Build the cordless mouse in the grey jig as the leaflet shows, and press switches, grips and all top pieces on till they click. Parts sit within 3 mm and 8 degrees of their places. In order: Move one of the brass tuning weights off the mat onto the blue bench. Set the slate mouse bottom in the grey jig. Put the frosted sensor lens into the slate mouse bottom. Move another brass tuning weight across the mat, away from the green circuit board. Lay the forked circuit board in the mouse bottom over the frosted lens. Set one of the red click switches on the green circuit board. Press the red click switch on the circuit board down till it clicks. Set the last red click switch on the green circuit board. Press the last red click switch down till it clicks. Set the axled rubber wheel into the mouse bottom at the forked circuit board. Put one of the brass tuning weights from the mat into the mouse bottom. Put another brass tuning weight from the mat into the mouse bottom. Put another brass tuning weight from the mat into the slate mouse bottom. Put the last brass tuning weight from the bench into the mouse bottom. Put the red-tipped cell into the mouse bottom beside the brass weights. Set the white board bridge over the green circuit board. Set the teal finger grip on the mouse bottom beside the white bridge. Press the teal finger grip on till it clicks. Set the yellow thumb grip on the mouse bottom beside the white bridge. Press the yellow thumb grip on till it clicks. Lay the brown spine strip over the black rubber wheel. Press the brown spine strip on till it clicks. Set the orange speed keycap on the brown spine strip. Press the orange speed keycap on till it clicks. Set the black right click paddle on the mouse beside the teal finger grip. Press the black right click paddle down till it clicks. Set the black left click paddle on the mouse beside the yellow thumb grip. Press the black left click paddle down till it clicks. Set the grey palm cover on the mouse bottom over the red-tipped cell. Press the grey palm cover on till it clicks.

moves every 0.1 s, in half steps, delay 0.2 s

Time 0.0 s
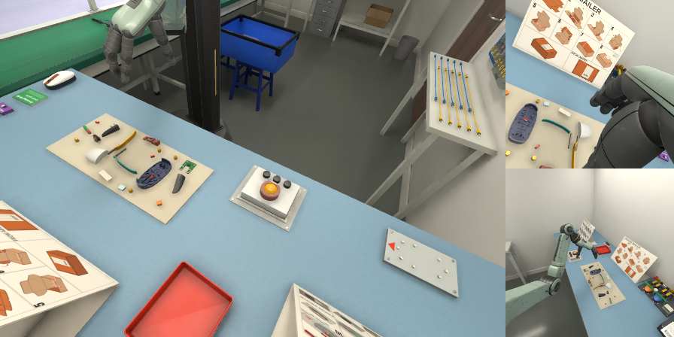C550 R441579400500600500431500427115t519487648i527625649m505626650r484626645e437579485

hold
Rm500498500
Ri497500500m500477498r500488501
Ri495500500m501448482r500451492
Ri493500499m502436455r502430465
Rm502455450r503441438
Rm502481465r503473446
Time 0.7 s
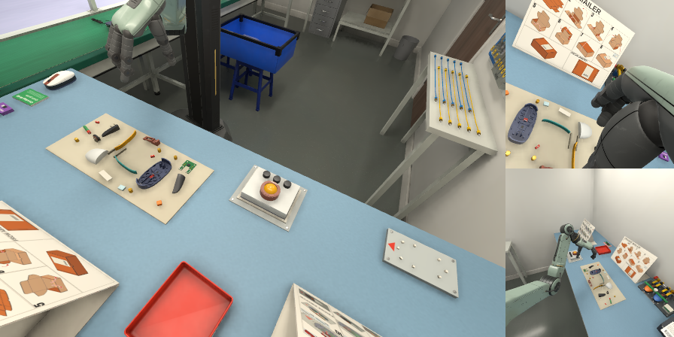C550 R441579400500600500431500427098t519487648i523624649m506584639r483591643e437579485

Rr501495471
Rm500498492r500500491
Ri500501500m500500494
R483502500500502500500t500503501i500497500m500500496r500500499
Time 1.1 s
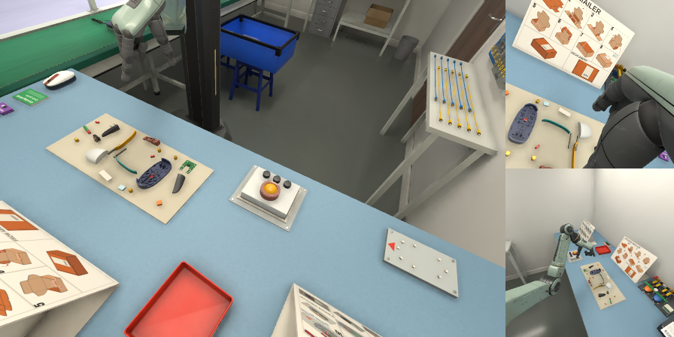C550 R441579400500600500431500427080t520487647i520621650m508553595r486548581e437579485

R459508499500506500500t500507501i500493500
R427514500497510499500t500510501i500491500
R398520503497512499500t500511500i500491500
R383522507497516499500t500510500i500490500
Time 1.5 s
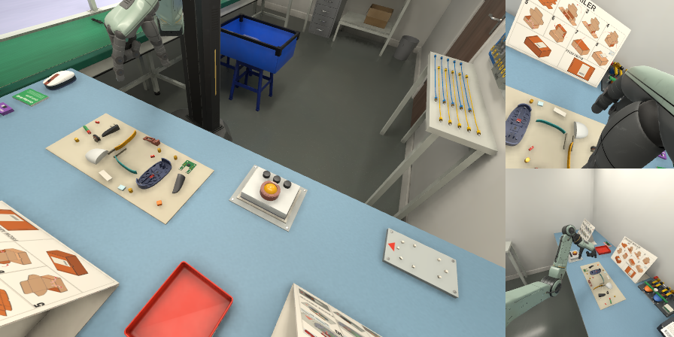C550 R437579400500600500430500429075t520490648i520617650m508553590r487548580e435580485

R380522512496516501500t500510500i500490498
R381522519496516501500t500510500i500489492
R383522524498516501500t500510495i501490486
R382520529496518501500t501511488i502491483
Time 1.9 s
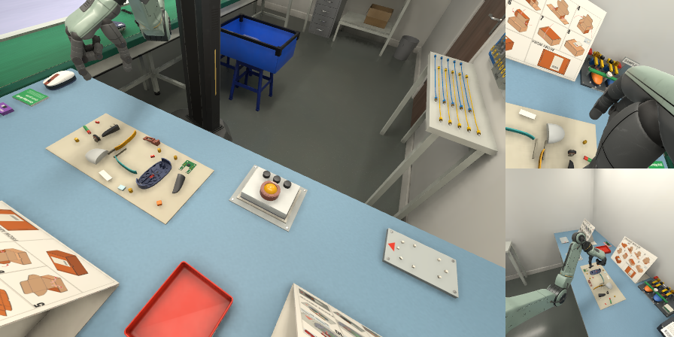C550 R409585402500600497421498438052t520505649i520601649m508553590r486548580e422586487

R385520534496518501500t501510484i502492489
R387520542499516503500t501507486i501491495
R391518545499516503500t501507491i501490499
R393516550496518501500t501508496i501489500
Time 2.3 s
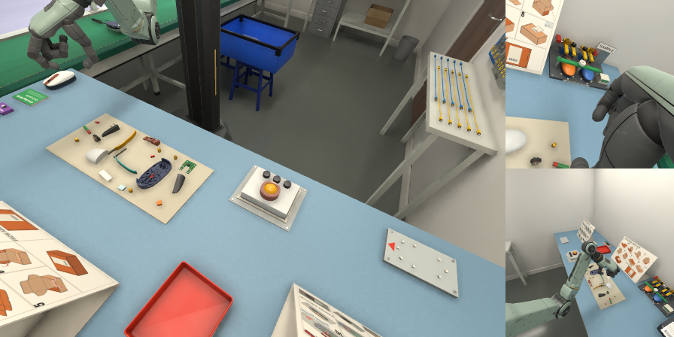C550 R387589407500600495415497448033t521519638i522589631m508553590r486548580e410593492

R393516557497518503500t501510498i501495500
R395514562497518503500i500495500
R399512567497518503500t500506500i500497500
R403510572497518503500t500507500
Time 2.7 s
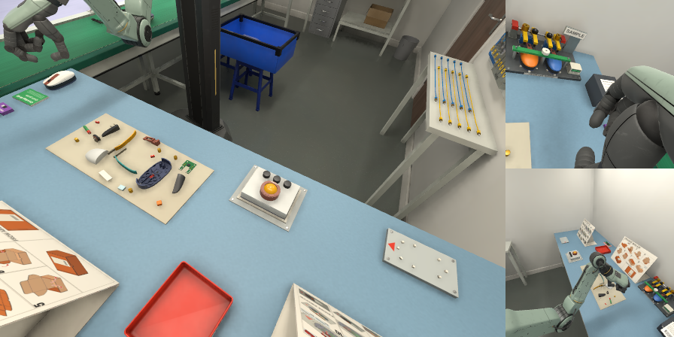C550 R359593420498600492408495461016t522530629i523578631m508552589r486548580e399598499

R409510574499518503500t500500499i501496498m500500499r500500499
R413512579499518503500t501508496i502488495m500500497r500501497
R416514586499518503500t500499500i500500501m500500501r500501500
R419512589497518503500t499502501i499504502r500500501
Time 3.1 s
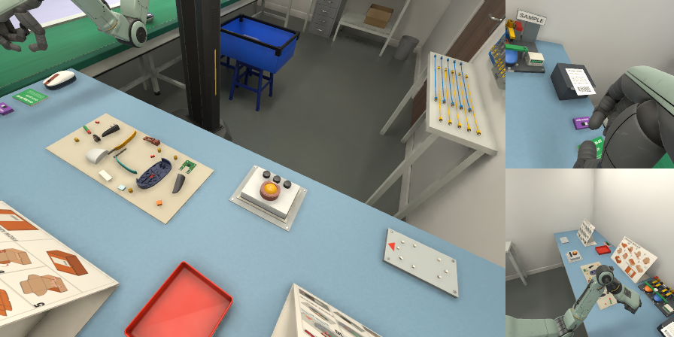C550 R338595436495599490404493474008t522535628i524573630m508552589r486548579e390603507

R425510594498520505500t499499502m500500502
R431512598500520504500
R436514600500518504500
R442514604500518504500
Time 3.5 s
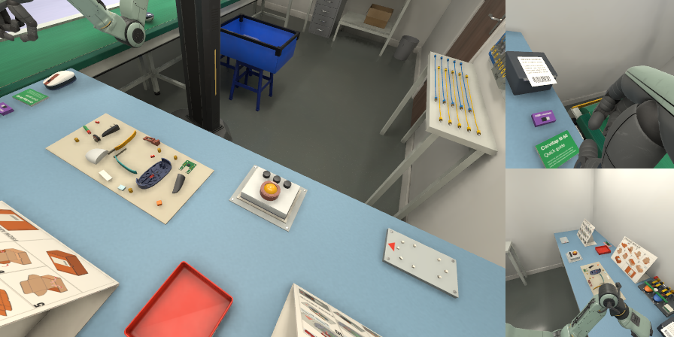C550 R322598453492599489401491486006t522538628i524574631m508552590r487548579e384608519

R447514606500520504500
R458512591500518504500
R473512568499512503500
R487510539501508502500
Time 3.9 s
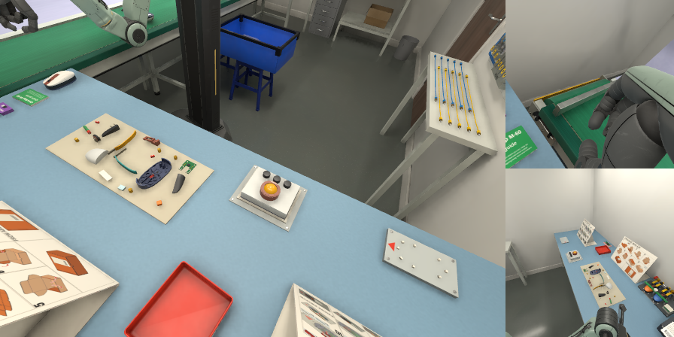C550 R307601479488599489401488502006t522538629i524575631m508552590r486548579e381613531

hold
R500500500
R499500498
hold
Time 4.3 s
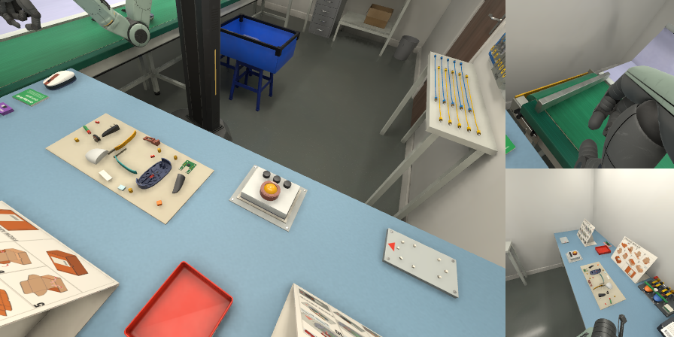C550 R305603486486598489401487507006t522538629i524575631m508552590r486548579e382615536

B500500501
B501500504
B501500509
B502500514
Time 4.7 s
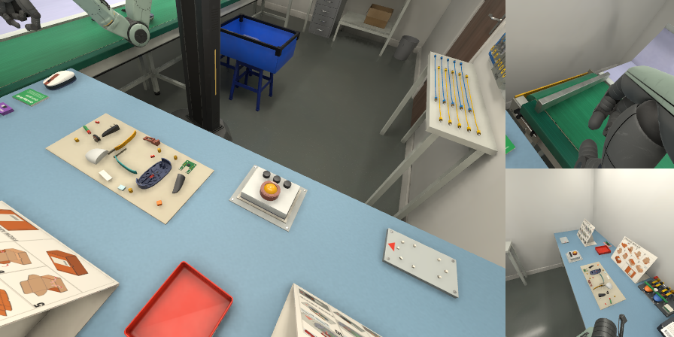C550 R304603486486598490401487507006t522538629i524575631m508552590r486548579e382615536

B503500519
B504500523
R501500497 B504500527
B504500530
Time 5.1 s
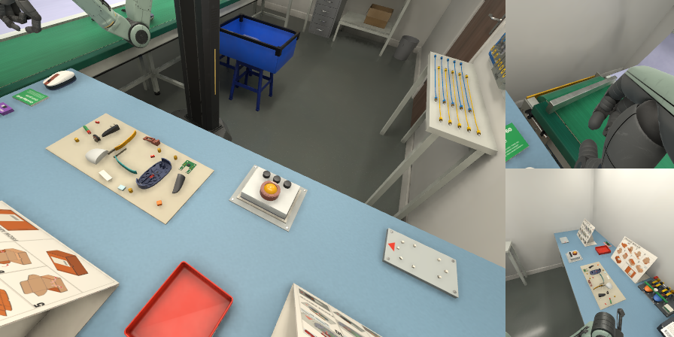C550 R308603480487598489401487502006t522538629i524575631m508552590r486548579e383615534

B505500535
B506500539
B507500542
B507500545
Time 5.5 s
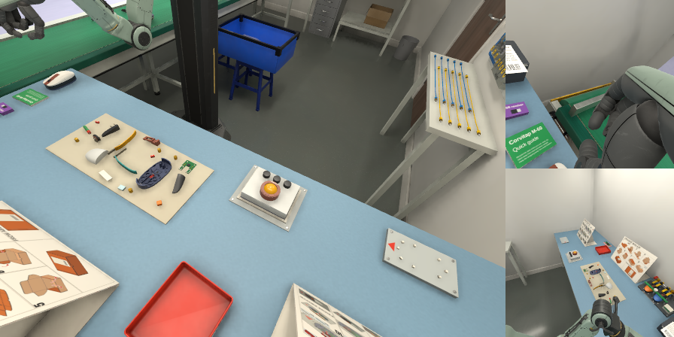C550 R316603469487598488401487494006t522538629i524575631m508552590r486548579e386615529

B507500549
B508500553
B508500555
R502500499 B509501558
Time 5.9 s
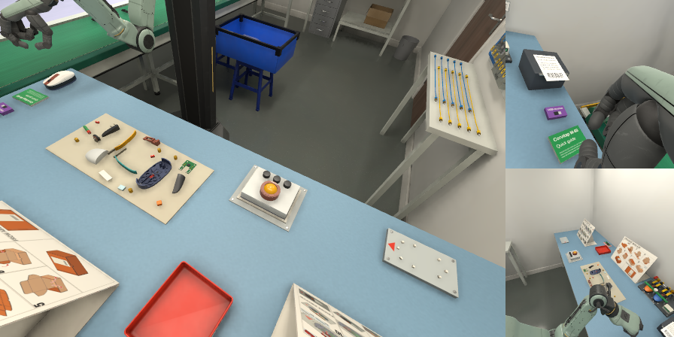C550 R332603451490598486403487478006t522538629i524575631m508552590r486548579e392615522

B509501560
B510501562
B510501563
B510501566
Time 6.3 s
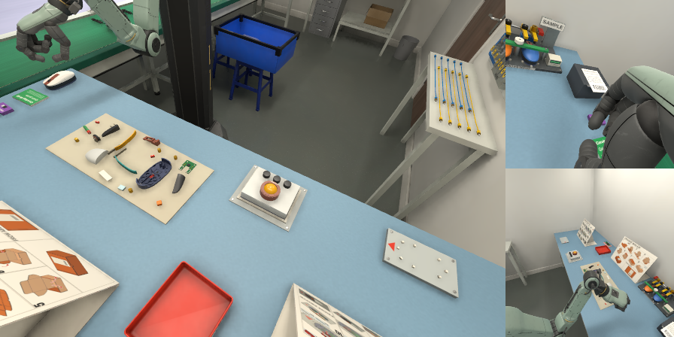C550 R352603435492598485408487463006t522538629i524575631m508552590r486548579e400615514

B510501567
B510501568
B510501569
B511501570
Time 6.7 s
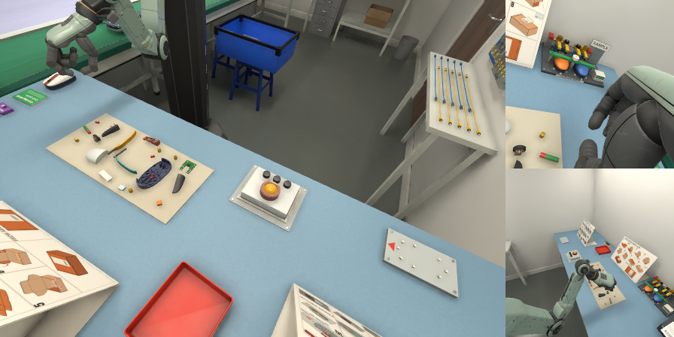C550 R383603419496598483419487443006t522538629i524575631m508552590r486548579e411615508

B511501570
B511501569
B510501569
B510501569
